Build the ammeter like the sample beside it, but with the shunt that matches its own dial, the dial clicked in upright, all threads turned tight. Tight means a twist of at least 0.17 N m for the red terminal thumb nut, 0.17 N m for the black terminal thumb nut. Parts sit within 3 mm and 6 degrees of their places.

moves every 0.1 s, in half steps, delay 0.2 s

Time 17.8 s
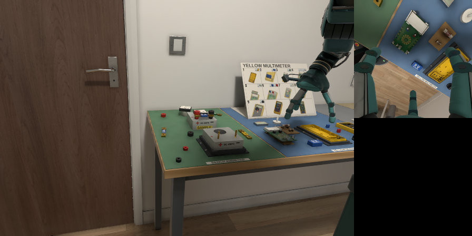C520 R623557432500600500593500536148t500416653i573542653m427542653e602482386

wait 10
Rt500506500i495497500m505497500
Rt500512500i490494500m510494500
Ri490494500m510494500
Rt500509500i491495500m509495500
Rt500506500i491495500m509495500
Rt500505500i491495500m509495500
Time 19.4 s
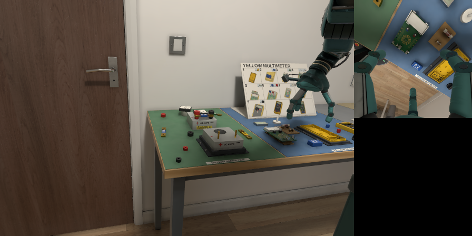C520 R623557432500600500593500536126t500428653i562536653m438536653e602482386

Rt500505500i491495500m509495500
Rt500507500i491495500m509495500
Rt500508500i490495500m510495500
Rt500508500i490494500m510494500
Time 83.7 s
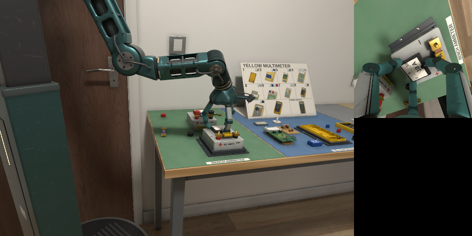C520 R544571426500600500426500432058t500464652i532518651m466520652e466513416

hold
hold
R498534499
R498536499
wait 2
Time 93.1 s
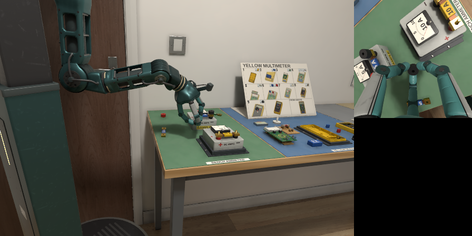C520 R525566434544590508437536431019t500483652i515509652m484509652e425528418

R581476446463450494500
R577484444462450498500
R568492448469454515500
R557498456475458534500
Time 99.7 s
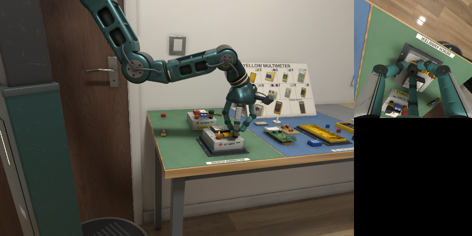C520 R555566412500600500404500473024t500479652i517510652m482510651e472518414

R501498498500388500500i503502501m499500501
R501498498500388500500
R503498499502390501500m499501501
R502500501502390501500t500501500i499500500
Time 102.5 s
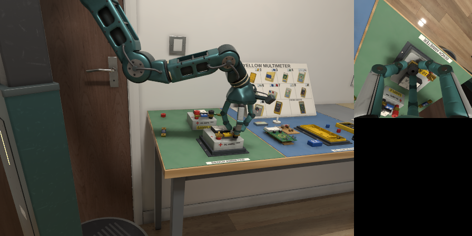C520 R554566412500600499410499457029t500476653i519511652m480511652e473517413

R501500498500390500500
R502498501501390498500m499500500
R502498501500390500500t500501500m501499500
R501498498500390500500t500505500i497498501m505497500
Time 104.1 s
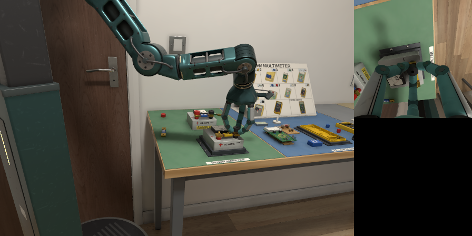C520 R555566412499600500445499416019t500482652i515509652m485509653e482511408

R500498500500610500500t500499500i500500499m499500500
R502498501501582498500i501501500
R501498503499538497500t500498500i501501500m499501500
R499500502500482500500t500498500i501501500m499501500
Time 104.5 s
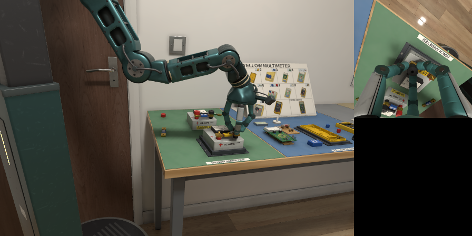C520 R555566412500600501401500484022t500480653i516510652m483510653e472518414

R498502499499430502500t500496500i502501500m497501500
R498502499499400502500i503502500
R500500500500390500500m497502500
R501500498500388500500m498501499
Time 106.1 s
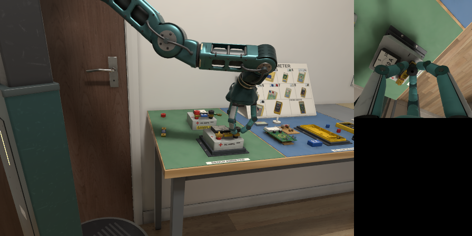C520 R555566412500600499523499403021t500480653i515509653m484510652e496498406

R497500501500610500500
R499498502501610498500t500511495i488493493
R499498502501610498500i488493494m512493494
R499500502498610499500t500505498i494497497m506496497
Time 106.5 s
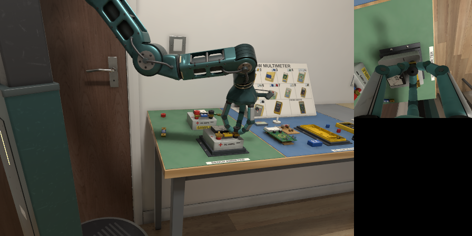C520 R555566412499600500445499416019t500482652i515508652m484509652e482511408

R499500502500610500500t500499500i499500500m500500501
R501498503501582498500i501500500m499500500
R501498503499538497500t500498500i501501500m499501500
R499500502499482502500t500498500i501501499m498501499
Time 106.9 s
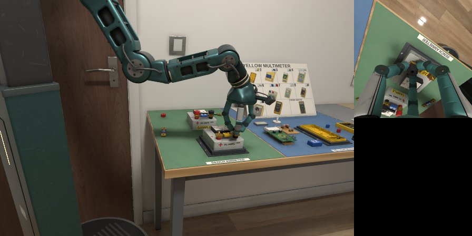C520 R555566412500600501402500479021t500481653i516509652m483510653e473517413

R498502499499430502500t500496500i502501499m497502499
R501500498500400500500m498501500
R501500498500390500500i502501500
R500500500500390500500
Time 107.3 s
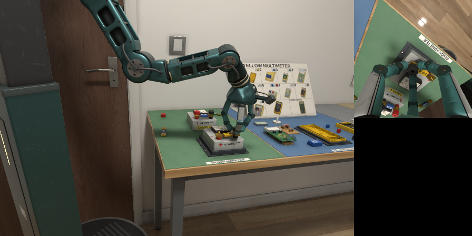C520 R555566412500600500415500448027t500477653i518510652m481511652e475516412

R500500500500390500500i502501501m499500501
R503498499500390500500m499501500
R503498499500390500500t500501500i500500501m501500500
R503500499502390501500t500505500i496497500m505497500
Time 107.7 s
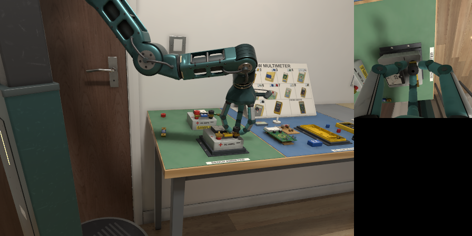C520 R555566412500600499479499402030t500476653i520511652m480512653e486508407

R500500500502390501500m504498500
R499498502500418500500t500505500i495497500m504497500
R498498504500460500500t500500499i495497500m505497500
R497500501t500502499i498499499m502499499
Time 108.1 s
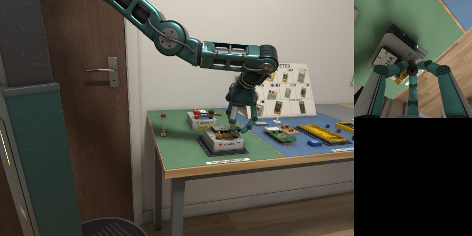C520 R555566412500600500546500411023t500480653i517510653m483510653e498496406

Rt500506498i493496496m508496496
Rt500510496i488493493m512493493
Ri487493493
R500500500500512500500
R501500498500550500500t500508496
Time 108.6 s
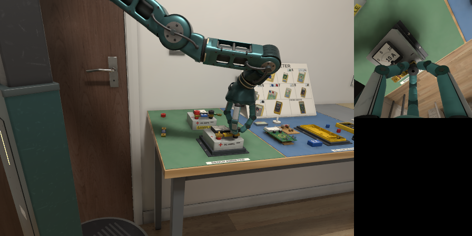C520 R555566412500600500554500416019t500482652i516509653m485509652e501492407

R501500498500588500500m512493494
R500500500500608500500t500510496i487493493m513493493
R500500500500610500500i486492493
R500500500500610500500
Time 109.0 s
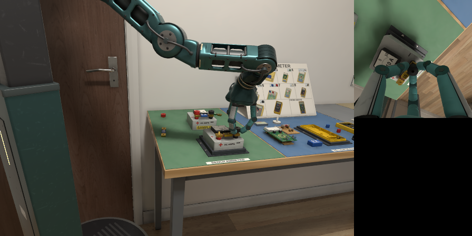C520 R555566412500600500513500401019t500482652i515509652m485509652e491504406

R500500500500610500500m513493493
R497498501500610500500
R497500501498610499500t500507497i490495495m509495495
R499500502498610499500t500502499i497498499m503499499
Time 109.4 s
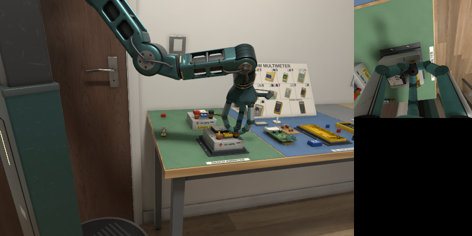C520 R555566412499600500445499416018t500482652i515509652m485509652e481512409

R500498500501600498500t500499500i501500500m499500500
R502498501501562498500t500499500i501501500m499501500
R502500501500512500500t500498500i501501500m499501500
R499500502500454500500t500498500i502501500m498501500
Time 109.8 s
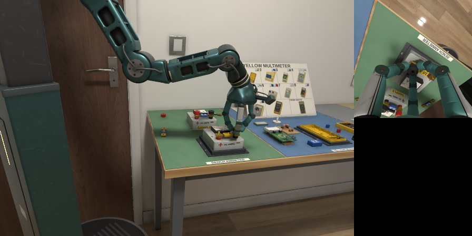C520 R555566412500600500402500479021t500481652i516509653m484509653e473518414

R498500499500412500500t500497500i503502499m497502499
R499500497500394500500
R500500500500390500500t500498500m498501500
R502500501500388500500
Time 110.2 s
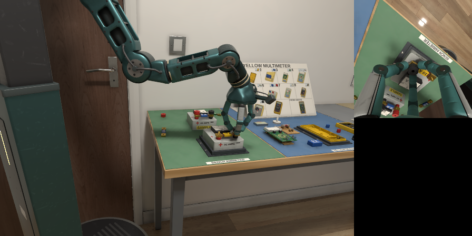C520 R555566412500600500410500457026t500479652i518511653m482511652e474517412

R503500499500388500500t500499500
R503500499500390500500
R501500498500390500500t500503500i498499500m503498500
R500498500500390500500t500505500i496498500m504498500
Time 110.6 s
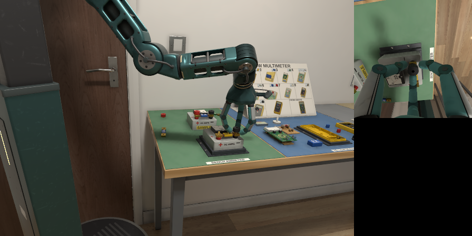C520 R555566412500600499470499405030t500477652i520512652m480512652e485509408

R499498502502400501500m504497500
R499498502502438501500t500505500i496498500m504497500
R499500502500488500500t500499500i496498500m504497500
R500500500498548499500i498499500m500500499
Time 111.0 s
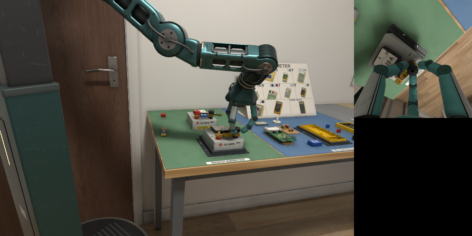C520 R555566412500600500546500411024t500480653i518510652m483510653e499495407

R501500498500590500500t500505498i495497498m506496497
R498502499502608501500t500510496i491495495m511493494
R499500502500610500500t500513494i487493492m515491492
R499500502500610500500t500512495i488493493
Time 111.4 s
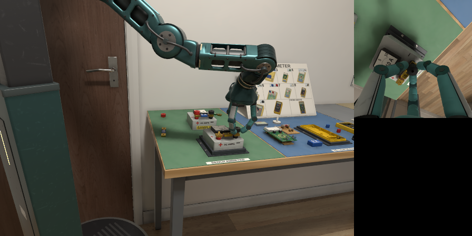C520 R555566412500600500513500401020t500481653i515509652m484509652e491504406

R499500502500610500500
R499500502501612498500
R499500502501610498500t500508497i492495496m510495495
R499500502500610500500t500502499i498499499m503498499
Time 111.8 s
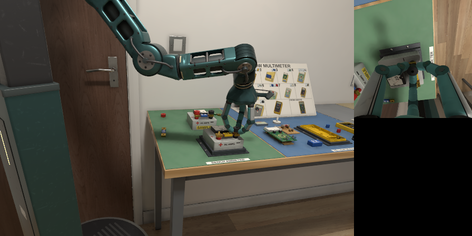C520 R555566412499600500445499416018t500482652i515508652m485509652e481512409

R499500502500600500500t500499500i501500500m499500500
R501498503499560497500t500499500i501501500m499501500
R502500501500512500500t500498500i501501500m498501500
R500500500499454502500t500497499i501501499
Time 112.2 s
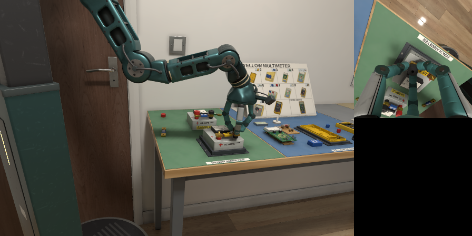C520 R555566412500600500402500479021t500481653i516509652m484509653e473518414

R498500499499412502500i502501499m497502499
R498500499500392500500t500498500m498501500
R500500500500390500500i502501500m498501500
R503500499501390498500i502501501
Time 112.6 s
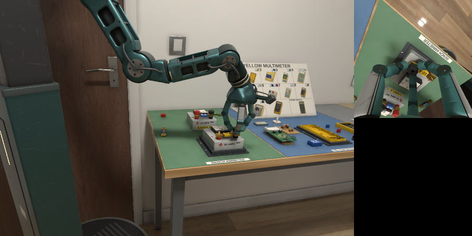C520 R555566412499600500410499457025t500478652i518510651m482510652e474517412

R503500499502388501500t500499500m499501500
R500500500502388501500
R501498498500390500500t500503500i498499500m503498500
R501500498500390500500t500505500i496498500
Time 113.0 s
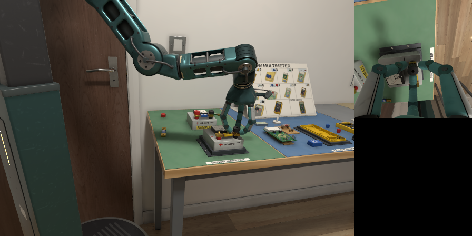C520 R555566412499600500480499402030t500477652i520511652m480512652e488506407

R502498501500400500500m504498500
R498498504502440501500t500500501i496498500m504498500
R499500502500490500500t500499500i496498500m504498500
R499500497500546500500t500501500i499500500m501499500
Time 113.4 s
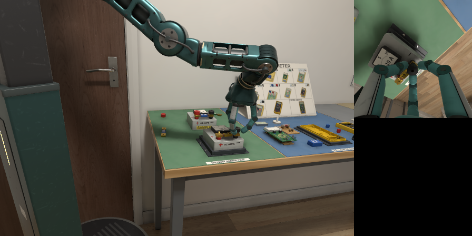C520 R555566412500600500546500411024t500479653i517510652m483510652e499495407

R498500499500588500500t500506498i495497497m506496497
R497500501500608500500t500511496i490494494m511494494
R499500502500610500500t500512494i487492492m513492492
R499500502500610500500t500511495
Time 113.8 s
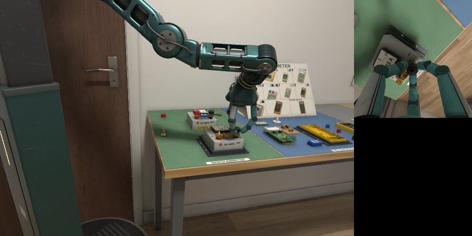C520 R555566412500600500523500403021t500480653i516509652m484509653e495500406

R500500500500610500500m512493493
R500498500501612498500
R499498502501610498500t500507497i491495496m509495496
R499498502500610500500t500502499i497499499m503499499
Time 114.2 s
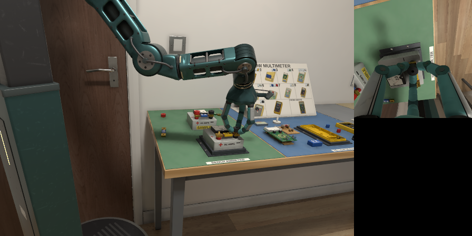C520 R555566412499600500446499416018t500482652i515509651m485509652e481512409

R501498503500600500500t500499500i501500500m499500500
R502498501499562497500t500499500i501501500m499501500
Rt500498500i501501500m499501500
Rt500497499i501501499m499501499
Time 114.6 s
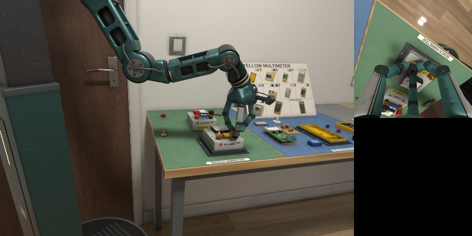C520 R555566412499600500402499479021t500481652i516509652m484509652e473518414

Rt500497500i502501499m498501499
R499502502499490502500
R497502501501450503500
R498500499501412503500i501501500m499501500
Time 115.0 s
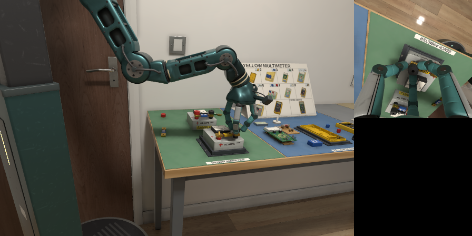C520 R555566412501600500401501489025t500478652i518510651m482510652e472518415

R501498498500394500500i501501501m499501501
R501500498501390498500t500499500
R501500498501390498500i501501501
R501500498500388500500
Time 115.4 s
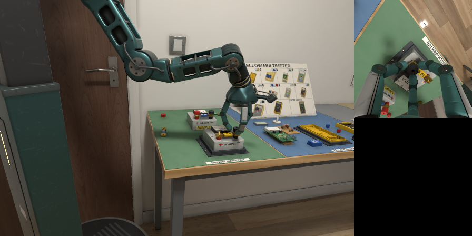C520 R555566412499600499427499432029t500477652i520511652m480511652e478514410

R502500501500388500500
R502500501500390500500t500503500i498499500m503498500
R502498501500390500500t500505500i496498500m504497500
R500498500500400500500
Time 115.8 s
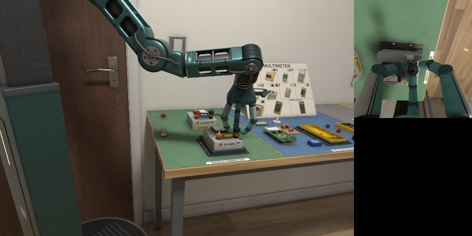C520 R555566412500600499499499400030t500476652i520512652m480512653e492503407

R499498502502440501500t500505500i496498500m505497500
R499500502501488503500t500500499i496498500m502499500
R500500500500546500500t500502499i497498499m504498498
R499502497498590499500t500505497i493496496m509495495
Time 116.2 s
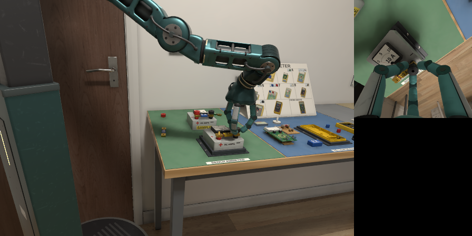C520 R555566412500600500553500415023t500481653i517510652m483510653e500493407

R498502499500608500500t500510496i490494494m513492493
R499500502500610500500t500511495i488493493m513492492
R499498502501610498500m513492493
R499498502501610498500t500510496
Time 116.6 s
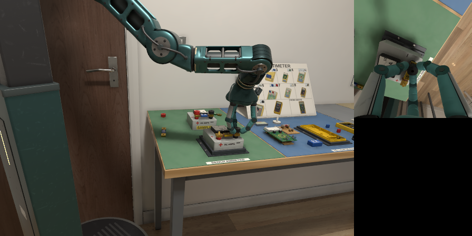C520 R555566412499600499503499400019t500481652i515509652m485509652e491504407

R499498502500612500500
R499498502500610500500t500507497i492495496m509495496
R499498502501610498500t500502499i498499499m503498499
R499498502501600498500t500499500i501500500m499500500
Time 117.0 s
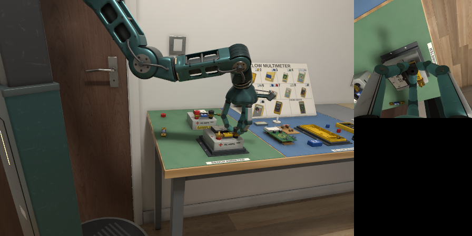C520 R555566412499600500429499429019t500482652i515509652m485509652e478514410

R502498501501560498500t500499500i501501500m499501500
R502500501500512500500t500498500i501501500m498501500
R499502502499454502500t500497499i502501499m498501499
R498502499499412502500t500498499
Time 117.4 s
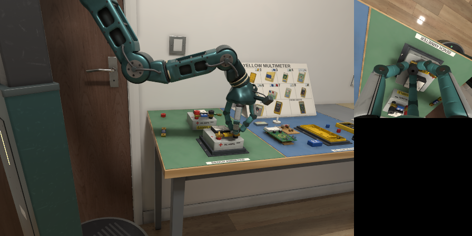C520 R555566412500600501401501488023t500480652i517510652m483510653e472518414

R499500497500394500500t500499500
R500500500500390500500i501501500m498501500
R502500501500388500500t500499501i502501501
R503498499500388500500m498501501
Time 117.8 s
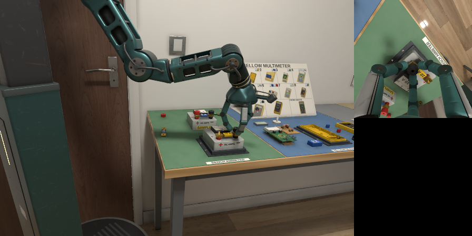C520 R555566412499600500420499440026t500478651i518511651m482511652e476516411

R501498498500390500500
R501500498500390500500t500502501i498499501m502499501
R500500500502390501500t500504500i496498500m504498500
R499498502502400501500t500505500m505497500
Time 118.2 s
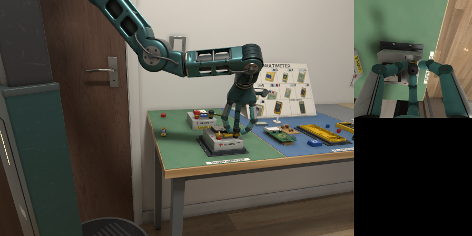C520 R555566412500600499489499401029t500477652i520512652m480512652e488506407

R499498502502440501500t500505500i495497500m505497500
R499500502500488500500t500500499i499500500m505497500
R500500500498546499500t500502499i497498499m504498498
R500502500500590500500t500507496i492495495m509495494
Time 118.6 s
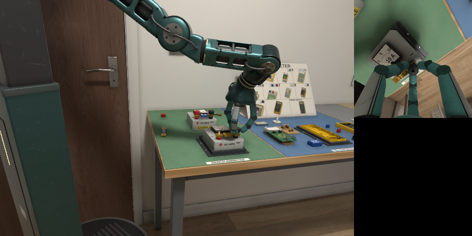C520 R555566412500600500553500415022t500481653i517510653m483510653e501493407

R500500500500608500500t500512495i487493493m514492492
R500500500500610500500i487492493m513492492
R499500502501610498500
R499498502501610498500i488493494
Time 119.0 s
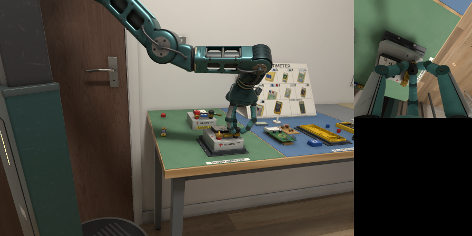C520 R555566412499600499503499400020t500481652i516509652m485509652e491504407

R499498502500610500500m513492493
R500500500500610500500t500507497i492495496m509494496
R500498500500610500500t500502499i497498499m503498499
R499498502501600498500t500499500i501500500m499500500
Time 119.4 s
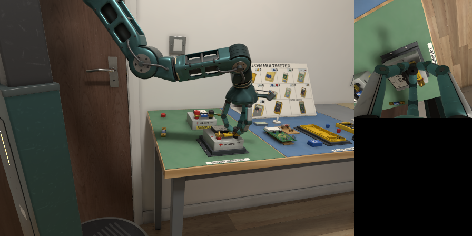C520 R555566412499600500430499429019t500482652i515509652m485509652e478514410

R502498501499562497500t500499500i501501500
R500500500500512500500t500498500i502501500m499501500
R499502502499454502500t500497500m498501500
R498502499499412502500i502501499m498501499
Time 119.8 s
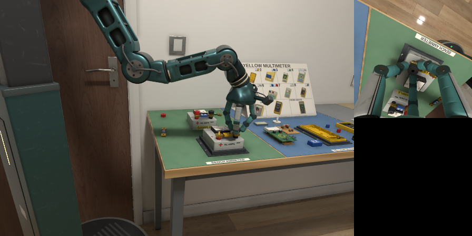C520 R555566412500600500401500487022t500480652i517510653m483510653e472518414

R500500500500392500500
R500500500501388498500i502501500m498501500
R501498498501390498500t500499500
R501500498500390500500
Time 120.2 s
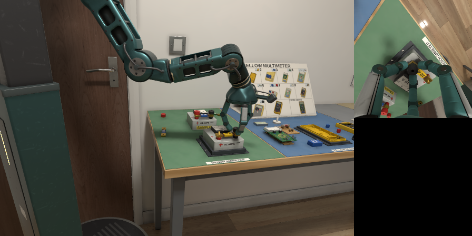C520 R555566412499600499420499440027t500477652i519511652m482511652e476516411

R502500501500390500500m499501500
R502500501500390500500t500503500i498499500m503498500
R503498499499390502500t500505500i496498500m504498500
R500498500501400503500
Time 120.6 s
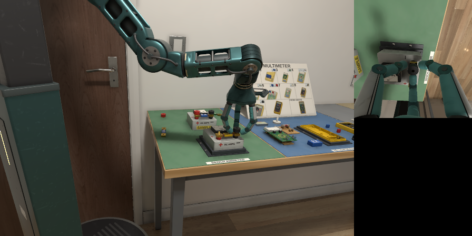C520 R555566412500600500499500400029t500477652i520511652m480511652e491503407

R499498502502438501500t500502500i496498500m504498500
Rt500499500i496498500m504497500
Rt500502499i497499499m504498498
Rt500506497i493496496m508496495
